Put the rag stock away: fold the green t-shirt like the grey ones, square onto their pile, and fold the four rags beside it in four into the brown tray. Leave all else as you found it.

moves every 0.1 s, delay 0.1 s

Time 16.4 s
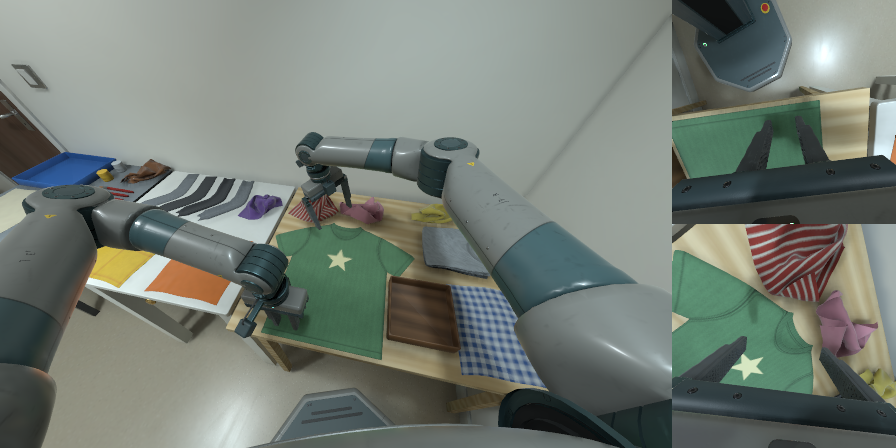C547 R500643390521598502580481557128e558564345 L470654301500600500402500520040e389571317

R490498501503523507500e497495501
R490498502503522507500e497495501
R491498502502521506500e497495500
R491498501502520506500e496496501
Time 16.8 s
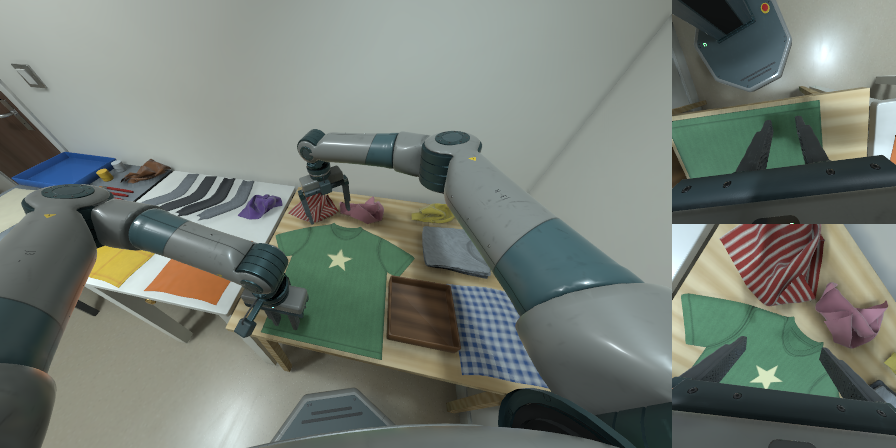C547 R497643391514599501594487532128e558561345 L470654301500600500402500520040e389570317

R492498502502519505500e497496500
R492497502502518505500e498497500
R493497502501516505500e498498500
R493497501501515504500e496496500
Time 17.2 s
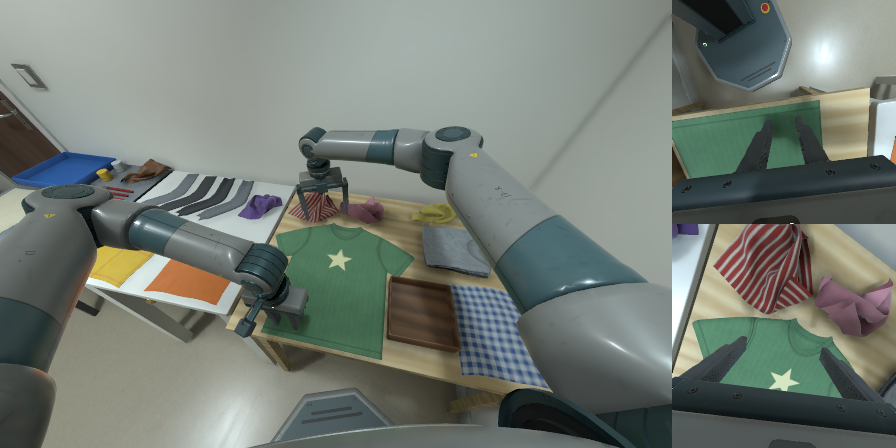C547 R493642392508600500599492510128e557559345 L470654301500600500402500520040e389570317

R495497501501514504500e496497501
R495498501501513503500e496498500
R496498502500511503500e498501499
R496498501500510503500e497501500
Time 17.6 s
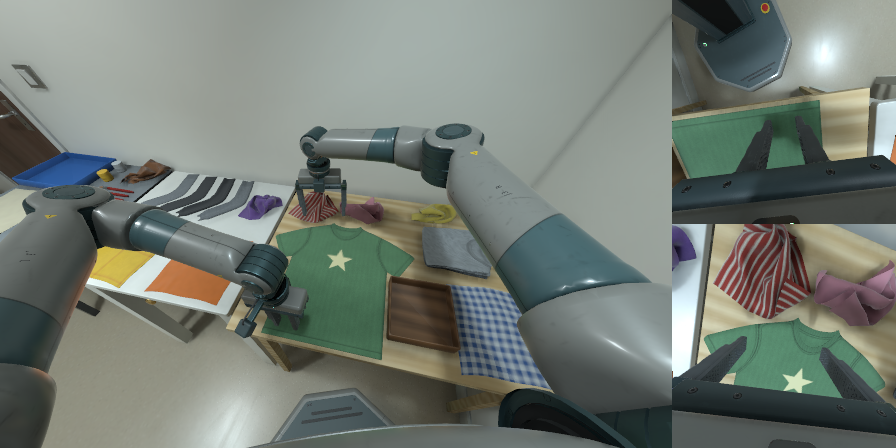C547 R491642393504600500600496493128e557557345 L470654301500600500402500520040e389571317

R497497501500509503500e498500500
R497497501501507502500
R498498500501506502500
R499498499500504501500
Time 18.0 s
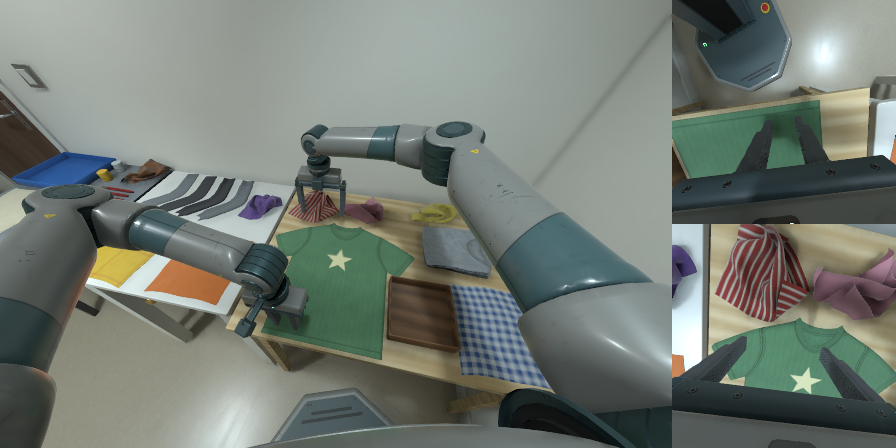C547 R490642394501600500599499483128e557557345 L470654301500600500402500520040e389571317

R499499499500503501500
hold
R500499499
hold
hold
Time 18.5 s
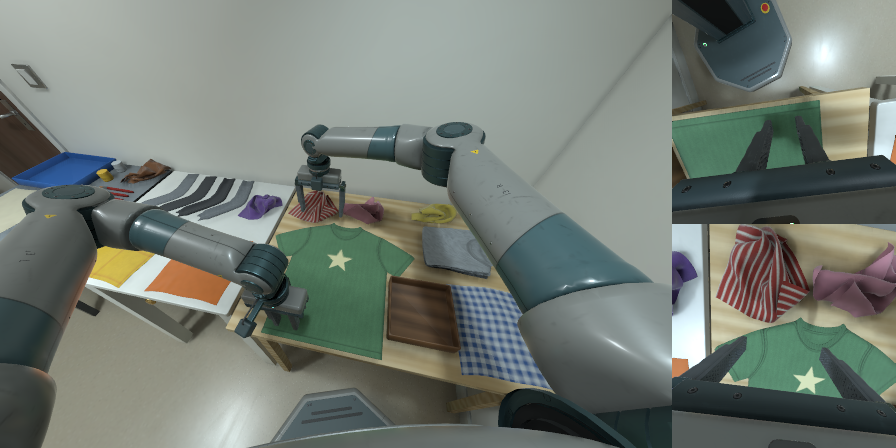C547 R490642394500600500598500480128e558557345 L470654301500600500402500520040e389571317

hold
hold
R501498498
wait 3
R501501499500500500460
R501504499500500500460 L501500499
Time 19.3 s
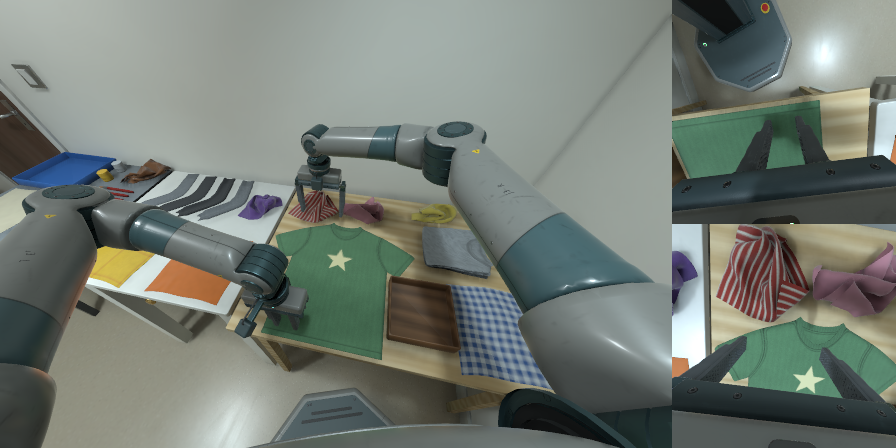C547 R490641394500600500598500480128e558557345 L470654301500600500402500520040e389571317

R501508499500500500460 L501501499
R501512499500500500460 L501502499
R501518499500500500461e494511499 L501504498
R501523498e493513499 L501507498
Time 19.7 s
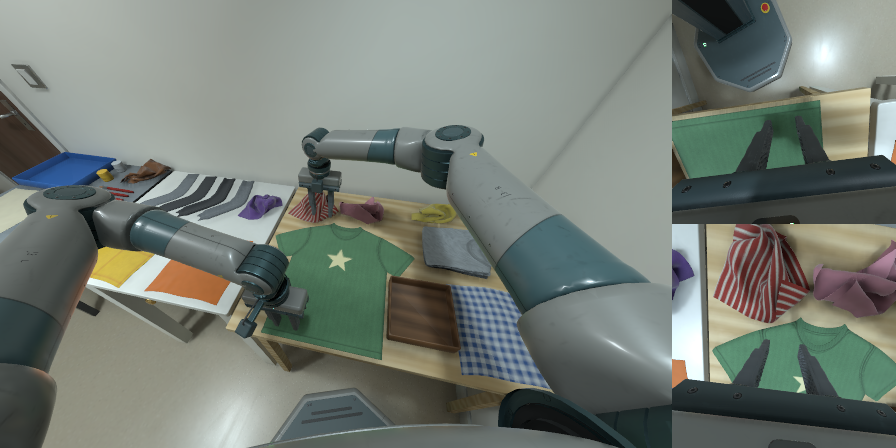C547 R490645394500600500598500480040e558558345 L470654301500600500402500520040e389571317

R501527498 L501509498
R501528499 L501511499
R501528499 L501513499
R501527499 L501514499
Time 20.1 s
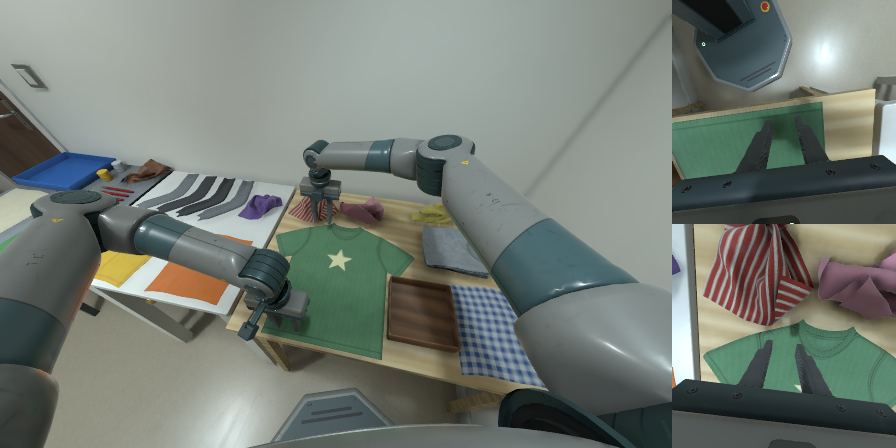C547 R490654394500600500598500480040e556563345 L470658301500600500402500520040e389573316

R500522499 L501513499
R501519499 L501511499
R501513499 L501509499500501500500
R501509499 L500507499
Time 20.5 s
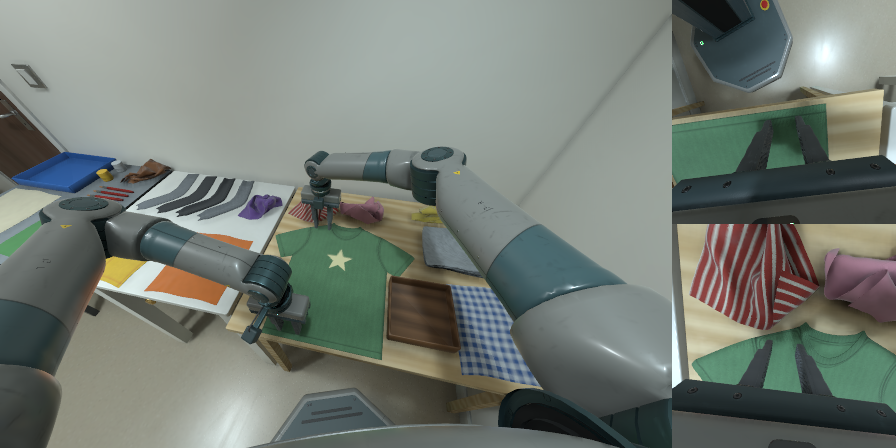C547 R490662394500600500598500480040e555568344 L470662301500600500402500520040e389577316

hold
L500501499
hold
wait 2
L501499499
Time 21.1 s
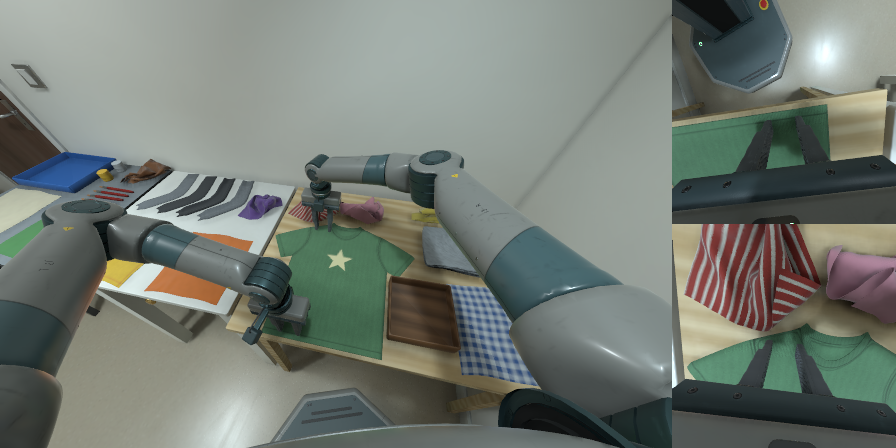C547 R490664394500600500598500480040e554570344 L470664301500600500402500521040e389578315

L502499499
hold
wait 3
R500500498 L500500499
R500502498 L500501499
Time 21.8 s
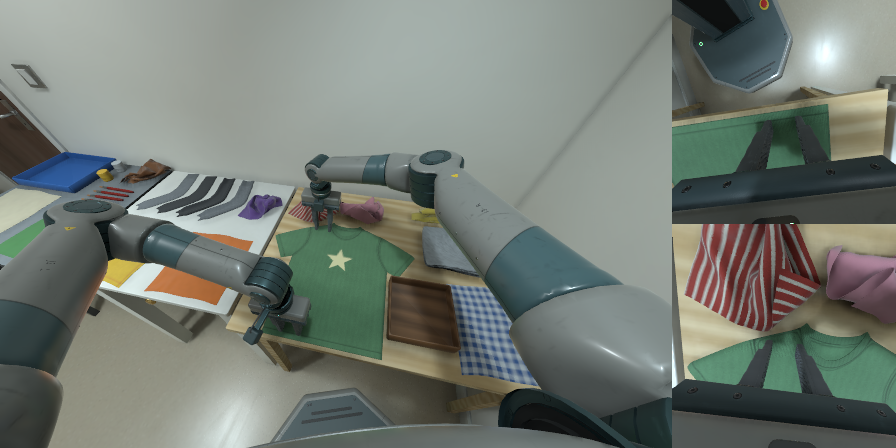C547 R490664394500600500598500480040e554570344 L470664301500600500402500521040e390578315

R501503498 L500502499
R501503499 L501502499
R501503499 L501502499
R501503499 L501502499
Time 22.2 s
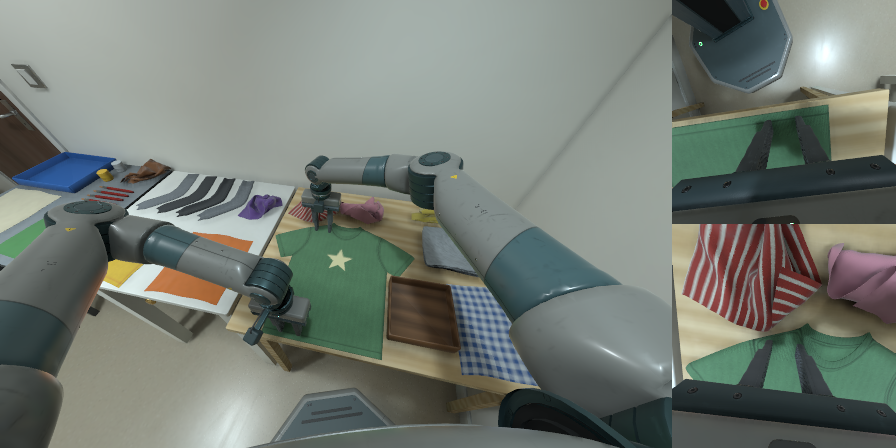C547 R490665394500600500598500480040e554571344 L470665301500600500402500521040e389579315

R500503499 L500502499
R500503499 L500503499
R501503499
L501503500
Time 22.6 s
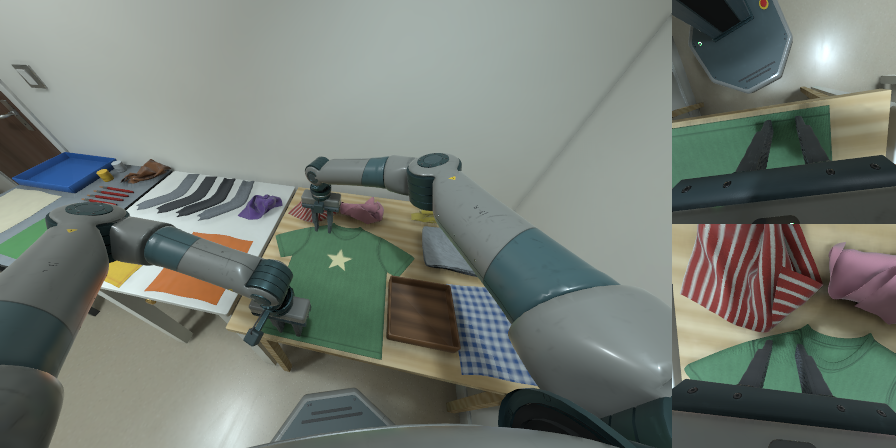C547 R490666394500600500598500480040e553571344 L470666301500600500402500521040e389579315

R501502499
hold
hold
R501502499500501500494 L500502499500499500494
hold
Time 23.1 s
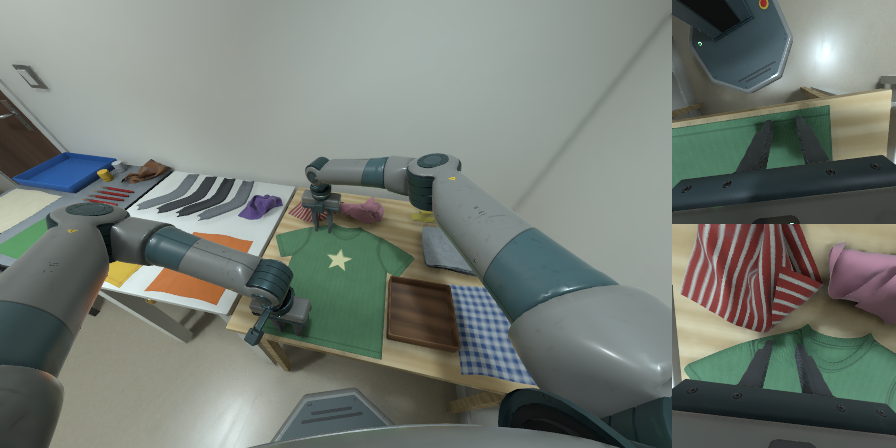C547 R490666394500600500598500480040e553572344 L470666301500600500402500521037e389580316

L500501499500500500494
R501502499500500500494
L500501499500500500494
R501502499500500500494
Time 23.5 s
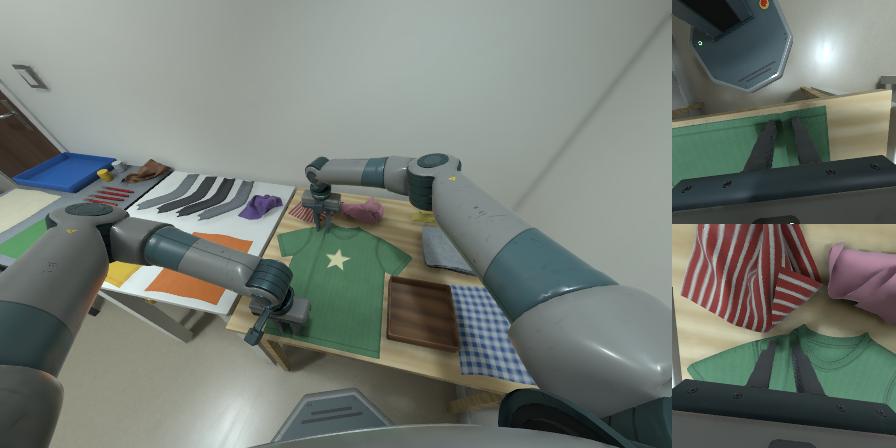C547 R490666394500600500598500479028e553572344 L470666301500600500402500521022e389580315

L501502499500500500494
R501502498500500500494
L501502499500500500494
R501502498500500500494
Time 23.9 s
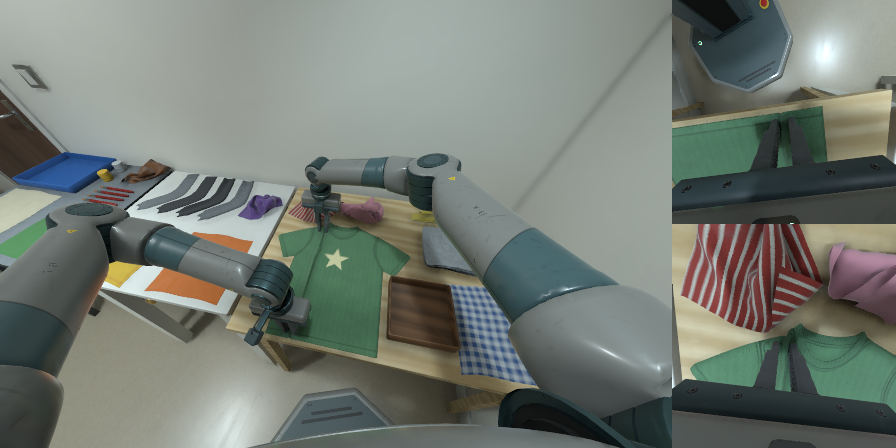C547 R490666394500600500598500479017e553572344 L470666301500600500402500521011e389580315

L500501499500500500496
R501503499500500500496
L500502499500500500497
R501502499500500500497
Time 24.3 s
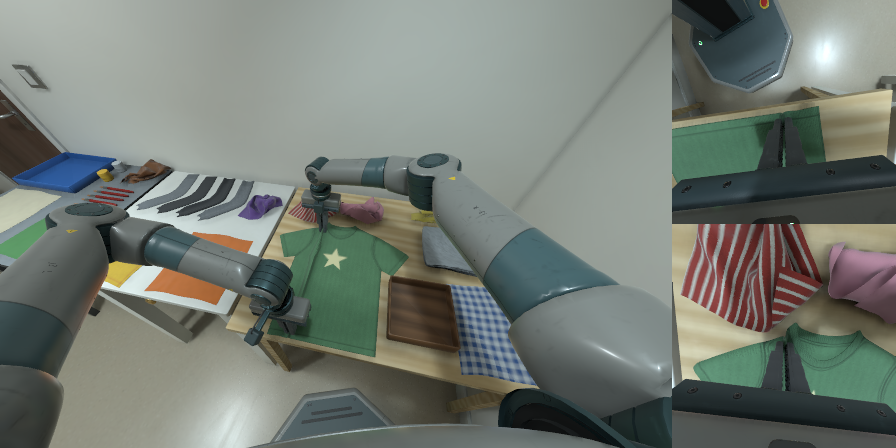C547 R490666394500600500598500479005e553572344 L470666301500600500402500521004e389580315

hold
L500501499
hold
L500502499500500500504
R501502499500500500504
hold
hold
L500501499
hold
L500502499
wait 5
L500501499
hold
hold
R501500499 L500499499
R501496499 L500495499
R501490499 L499489499
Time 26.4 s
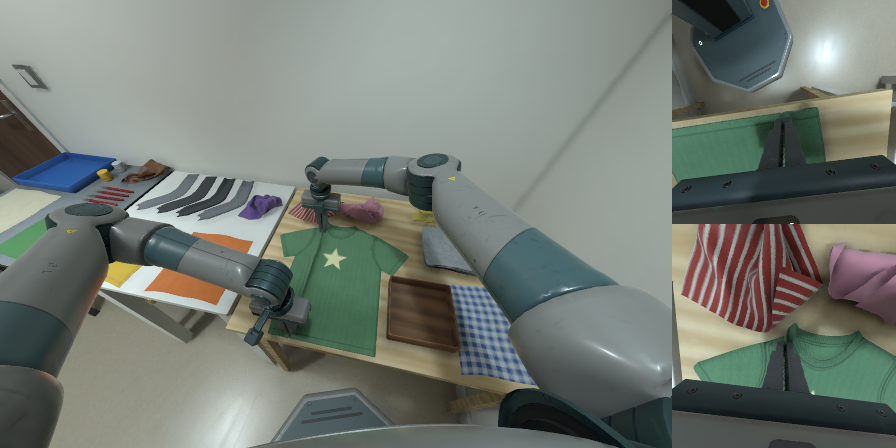C547 R490666394500600500598500479004e553572344 L470666301500600500402500521004e389580315

R501483499 L499482500
R500475499 L499475500
R499468499 L498469499
R498464500 L497465500499499501500
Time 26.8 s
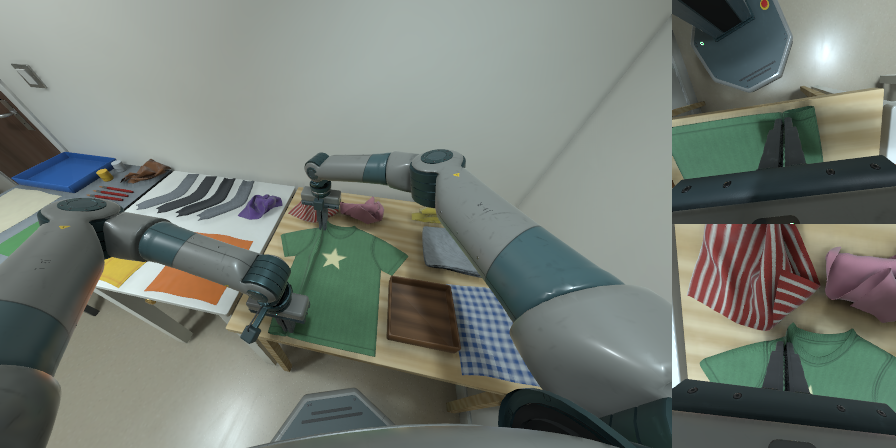C547 R490661394500600500598500479004e555569344 L470661301500600500402500521004e389576315

R497461500500500501500 L496462500
R496460501e500478501 L495461500500500501500
R495460500501500502500e503477501 L494460500500500502500
R493459500501500504500e502478502 L493460500501500503500
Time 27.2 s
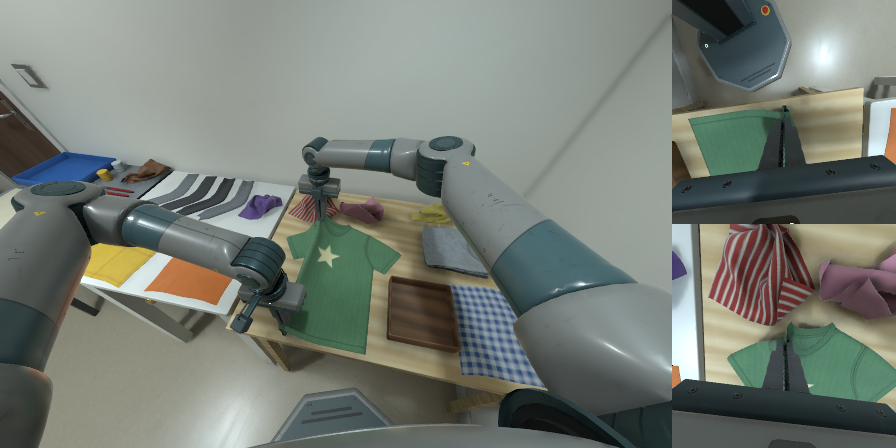C547 R489649394499600500598501479004e556562345 L469649301500600500402500520004e387567316

R493460500501500505500 L492460501500500504500
R492462501501500506500 L492462501500500504500
R492465501501500507500 L491465501500500504500
R491469501501500507500 L492470500501500504500
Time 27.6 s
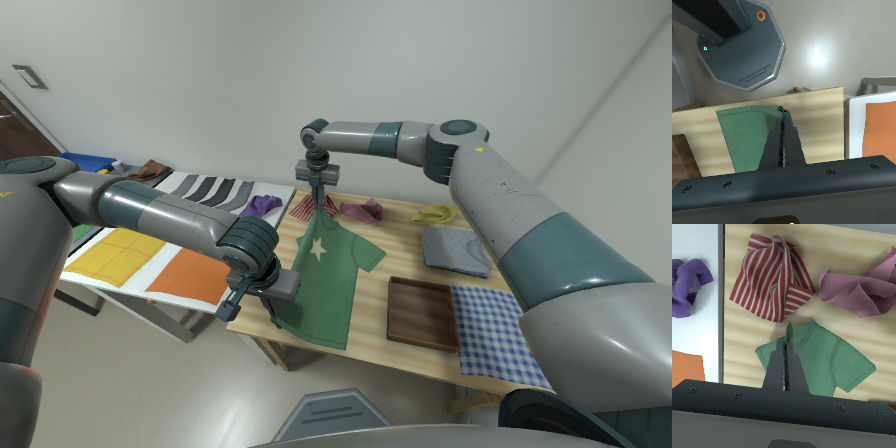C547 R486636395495600501598506479004e559555345 L466636302496600501402496520004e387556317

R493474500501500506500 L493475500501500504500e501475500
R494481500501500504500 L495481500
R496487500501500503500 L497487500500500502500
R498493499
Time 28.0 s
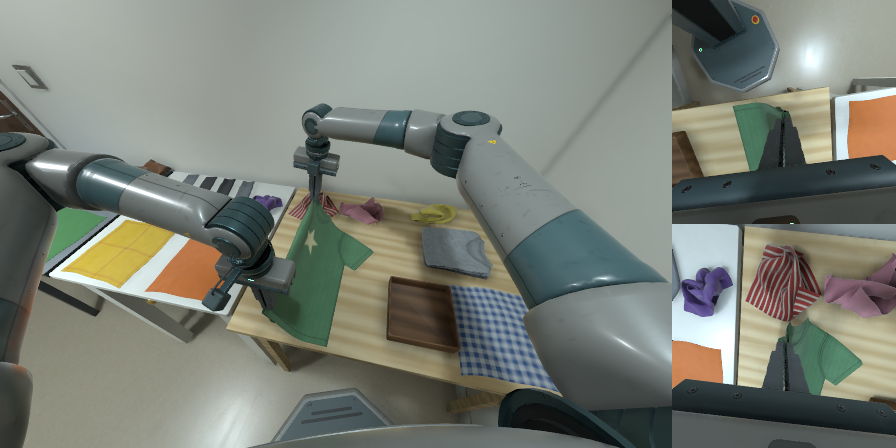C547 R483627395488599503597513479004e562552345 L463627303492600502402492520004e387548317

hold
hold
hold
hold
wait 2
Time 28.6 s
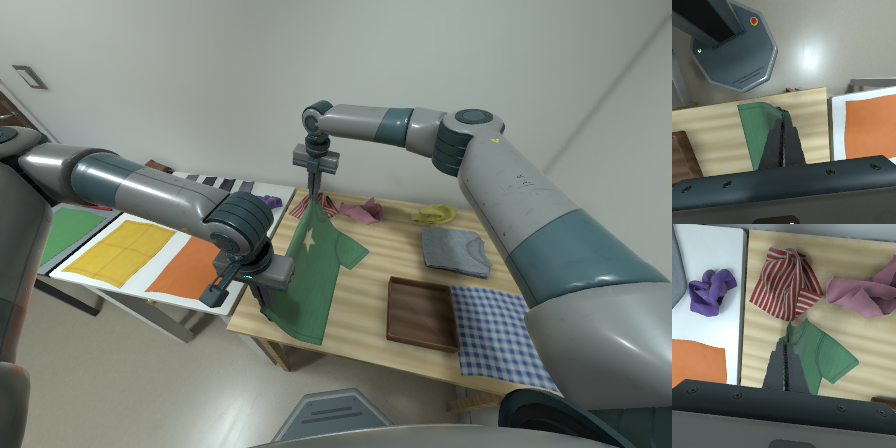C547 R483626395486599503597514479004e562551345 L463625303491600501402491520004e387546317

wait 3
R500496500500500501500 L499496499
R498493500 L498493499
R496488500501500502500 L496488500500500501500
R493483500501500502500 L494484500
R491478501501500504500 L491478501501500502500
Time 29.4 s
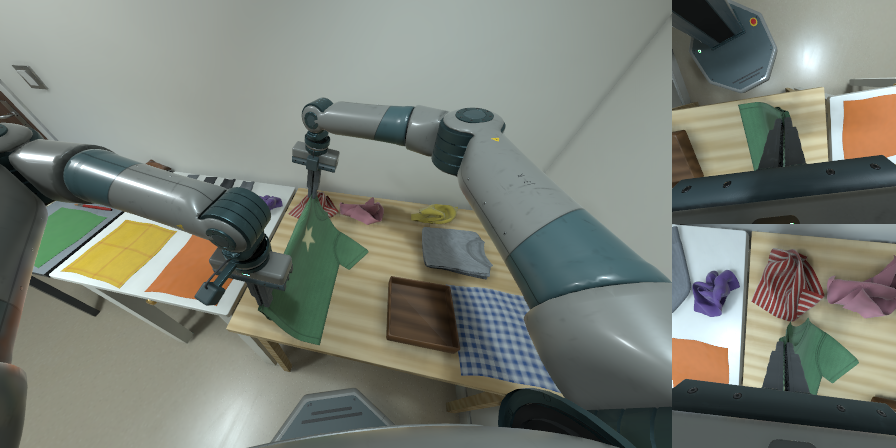C547 R482623396485599503597515480004e562550345 L462623303491600501403491520004e386545316

R488473502501500504500 L488474501501500503500
R485469502501500505500e491486499 L485470502501500503500
R482466502501500506500 L484468502501500503500
R481466503501500506500 L482467502501500503500e485474483
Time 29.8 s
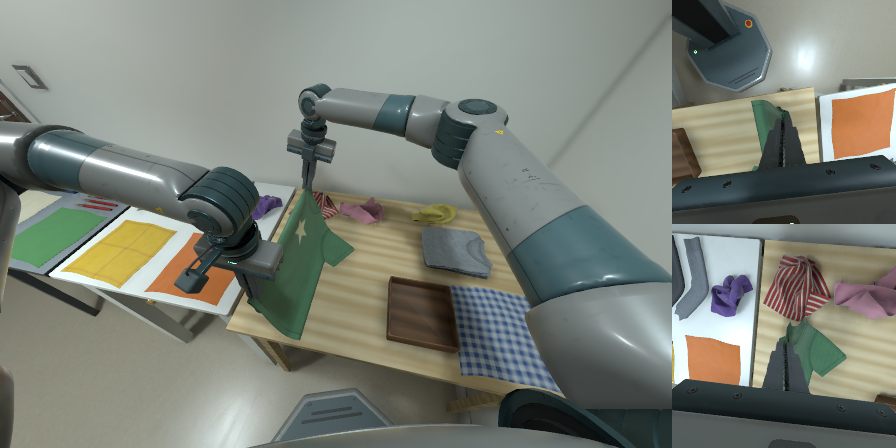C547 R477614397481598504596520480004e561547345 L457614304488599503403488520004e383538313

R481465503502500506500 L481467503501500504500
R481467503502500506500 L480467503500500504500
R480467504502500507500 L480468503500500504500
R479468504501500507500 L479468503500500504500
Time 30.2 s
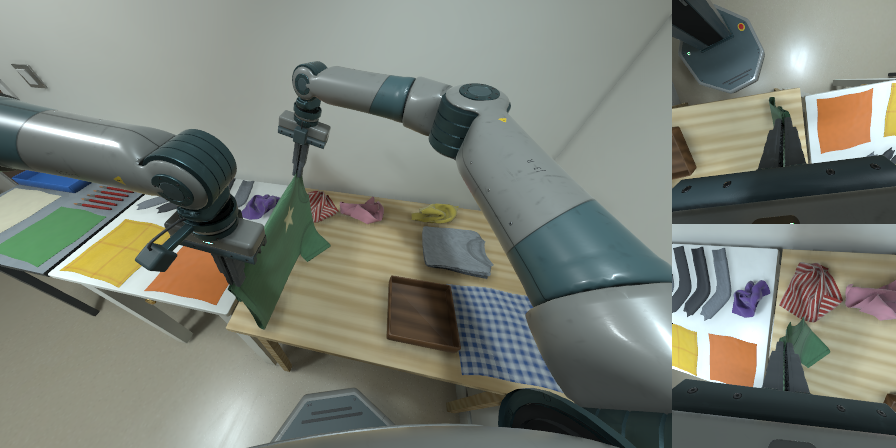C547 R471602398474596506594527480004e558541345 L451602305485599503403484520004e378529308

R478469504501500507500 L478469504501500504500
R477470504502500506500 L477470504501500504500
R476470504502500506500 L476471504501500505500e486485481
R476471503502500506500 L477472504501500505500e487486482
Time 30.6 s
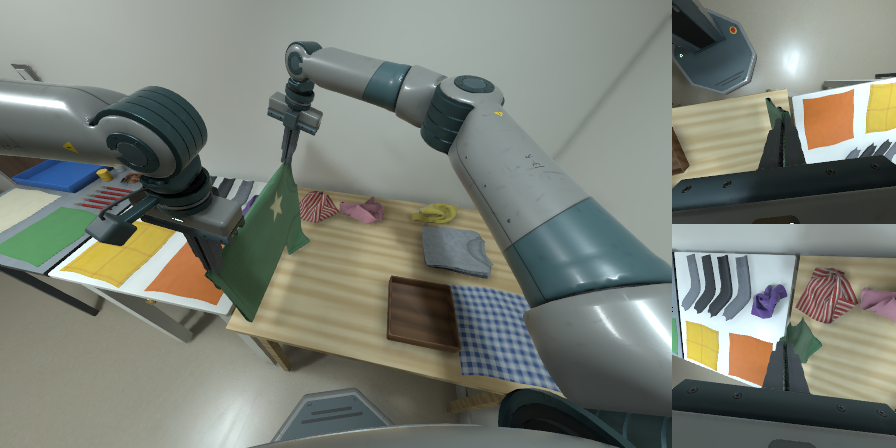C547 R463592400467594507592534481004e554538344 L443592307481598504404480520004e372523301

R478474503502500506500 L478475503501500505500e488488483
R481478503502500506500 L481478503e489492485
R485483503501500505500 L484482502500500503500e491489485
R489487502501500504500 L488487502e494487486
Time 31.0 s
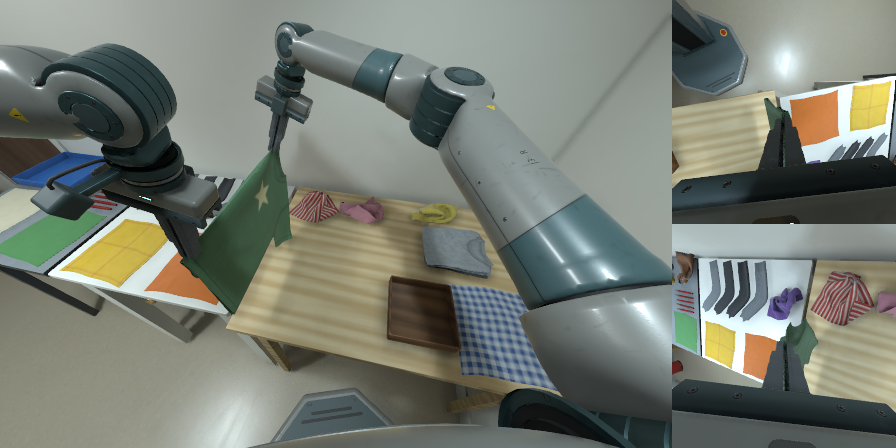C547 R455584402461592508590540481004e548535343 L435584309477597505405476520004e368519295

R493491501 L492491501500500502500e497487489
R497494500
R499496499 L500497499501500501500
L501498499
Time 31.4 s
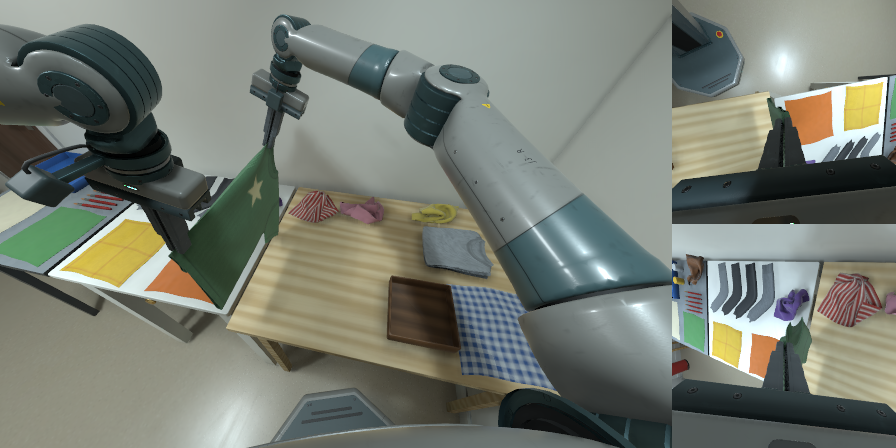C547 R452581402459591509589542482004e546534343 L432581309475597505405474520004e367514290

hold
hold
hold
hold
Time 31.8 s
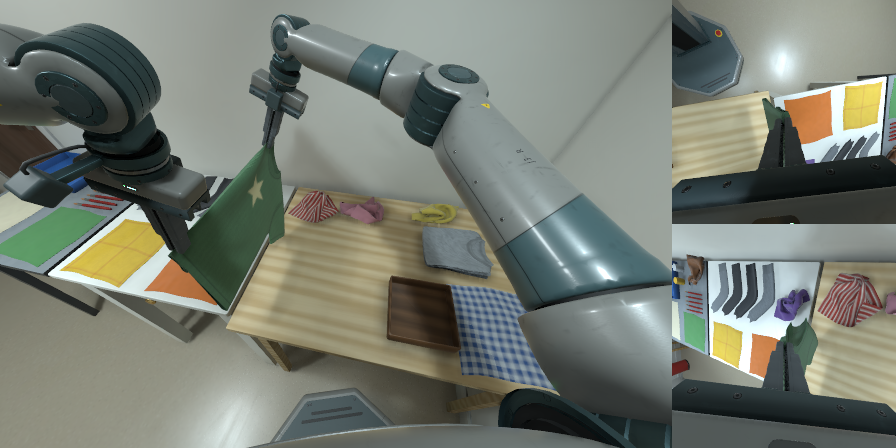C547 R452581402459591509589542482004e545534343 L432581309475597506406474520004e366514290

hold
hold
hold
hold
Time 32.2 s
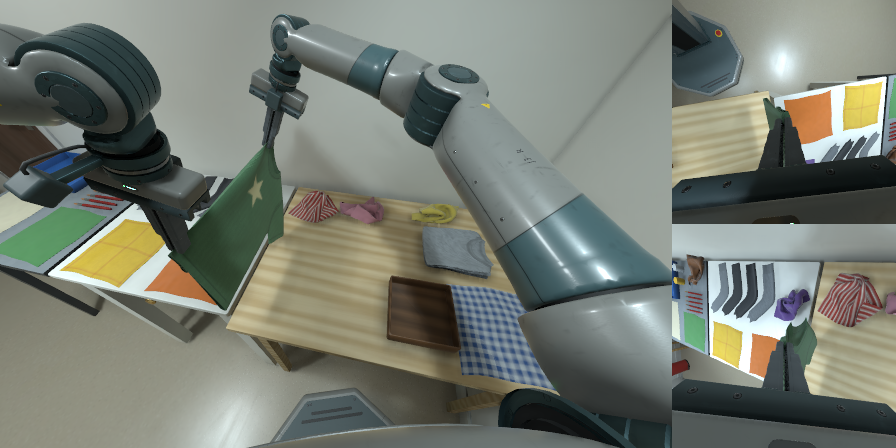C547 R452581402459591509589542482004e545534343 L432581309475597506406474520004e366514290

R504501498 L503501499
R506503498 L506503498
R510506498 L510506498
R514509497 L515509498
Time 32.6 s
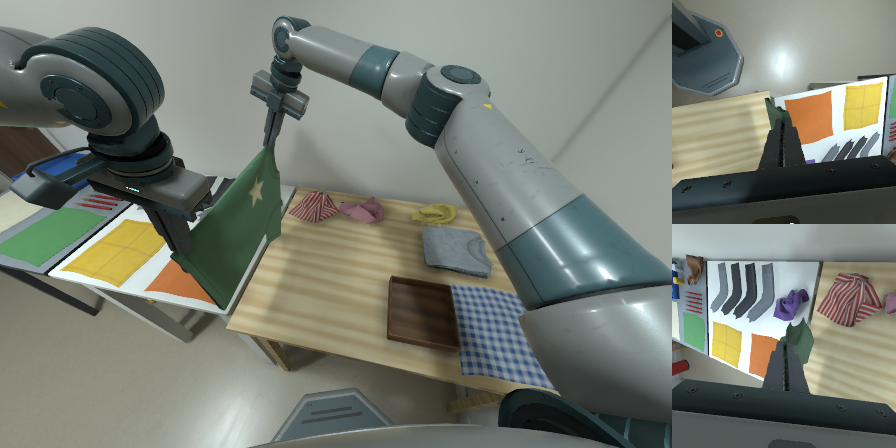C547 R453582402459591509589542481004e546535343 L433582309475597506405474520004e367514291

R520512496 L520512496
R525514494e527508504 L525514495
R530515493e531507504 L529515493
R532515492499500500500 L532515493
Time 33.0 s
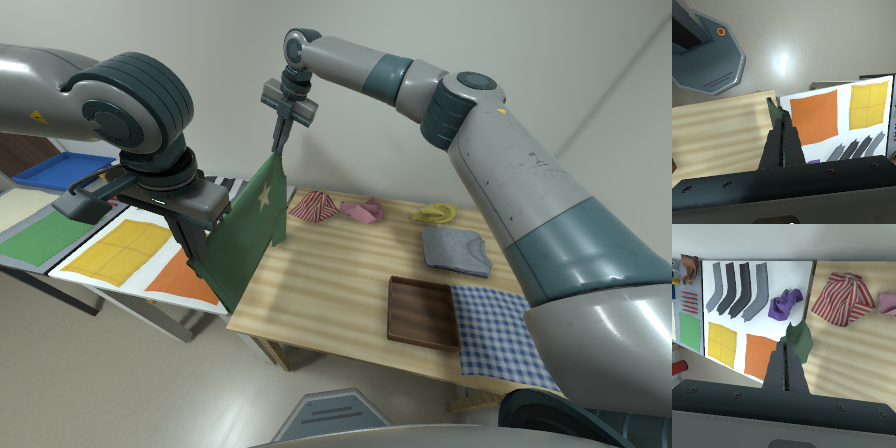C547 R459587401459591509589542481004e554537344 L439586308474596506406474520004e372514296

R533516492 L533516492e532500526
R532517492 L532518492e532502526
R530519492 L531520492e532506526
R529520493 L529521493e532508525
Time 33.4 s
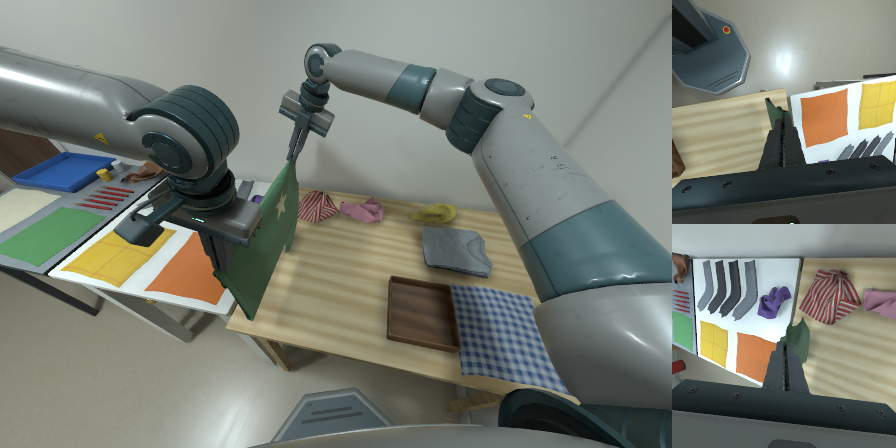C547 R469592399459591509589542481004e566539344 L450592306474596506406473520004e383513305

R528522493 L528522493
R528523494 L528523493
R528524493 L528523493
R527525493 L527524493
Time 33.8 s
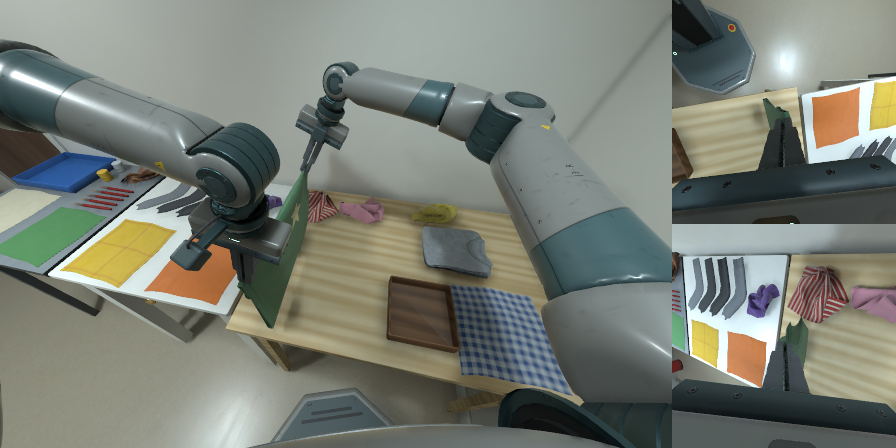C547 R479600397459591509589542481004e576544344 L459600304474596506406474520004e394516314

R527524493 L527525494
R526525493 L526525493
R526525493 L526525493e534517517
R526525493e523512494 L525525493
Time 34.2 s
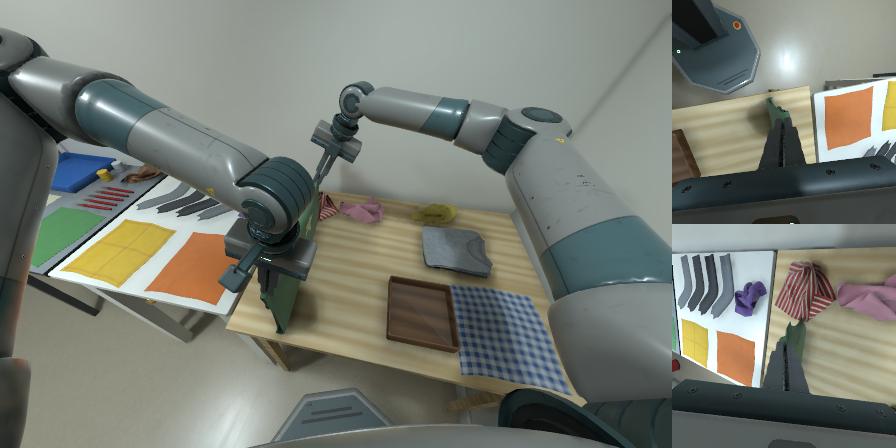C547 R488609395459591509589542481004e586549342 L468609302474596506406474520004e406522321

R525525493e523512494 L526526493
R526524494 L526525494
R525524494 L525525493
R525525494 L525525494
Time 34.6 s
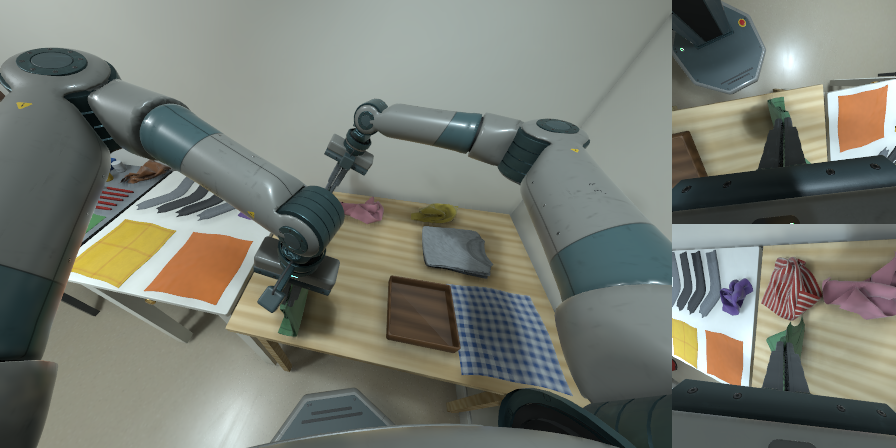C547 R497618393459591509589542481004e594553340 L477618300474596506406474520004e419527327

R525526493 L525526493
R524525493 L525526493
R524526493 L524526493
R524525494 L524526494
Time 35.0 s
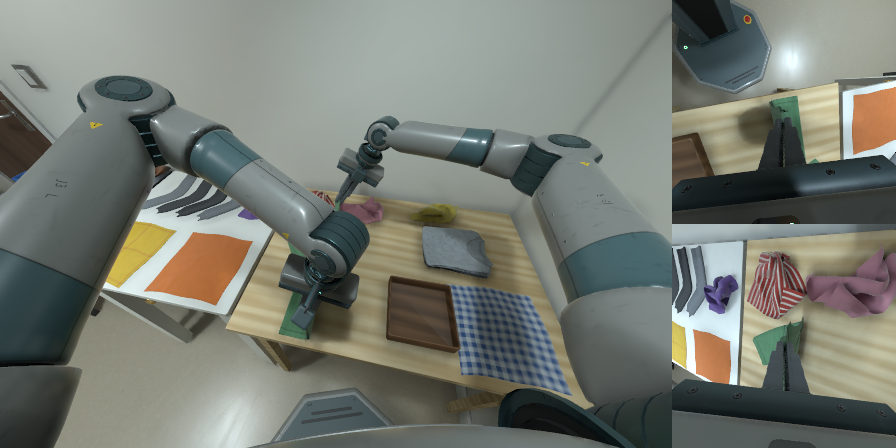C547 R505627391459591509589542481004e602558337 L486627298474596506406474520004e430535330

R524526493 L524526494
R524525494 L524526494
R524526493 L524526493500500500500
R524526494e516512490 L524525493e528520501
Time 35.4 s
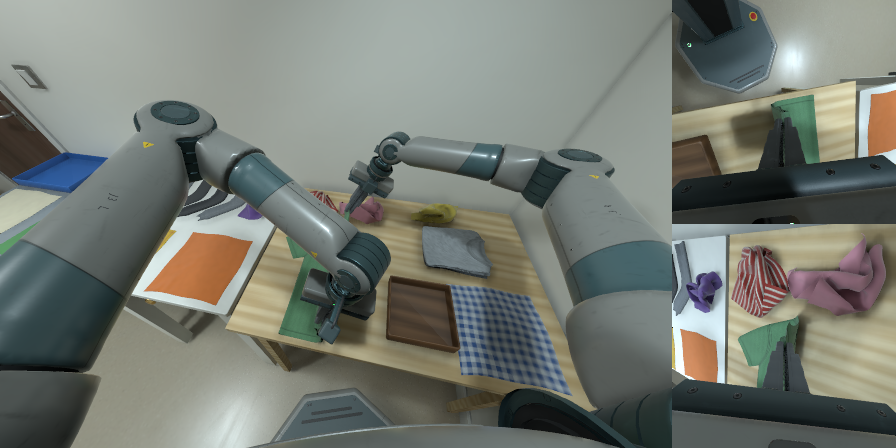C547 R514636390459591509589542481004e608564333 L494636297474596505406473520004e440543332

R524526494e514511491 L524525494
R524525494 L524525494
R524525493 L524526494500500499500
R524525493 L524526493
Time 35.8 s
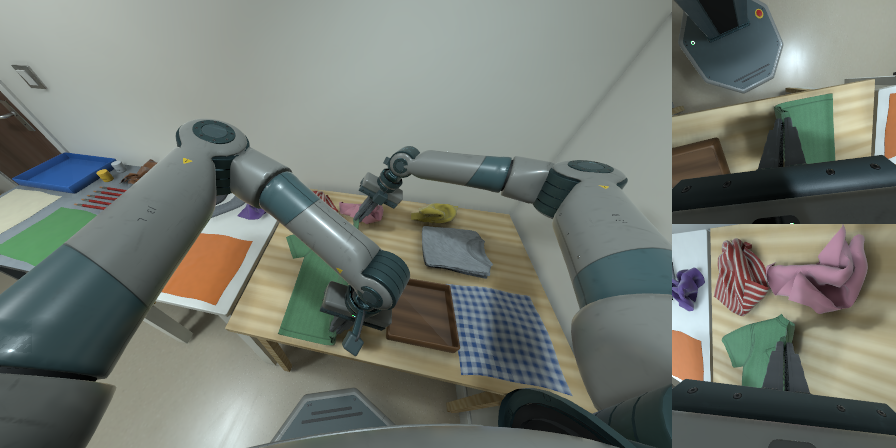C547 R522645388458591508589542481004e614567330 L502645295474596505406473520004e451550332

R524525494 L524526493
R524525494 L524525494
R524524494 L523524494
R523522494 L522522495
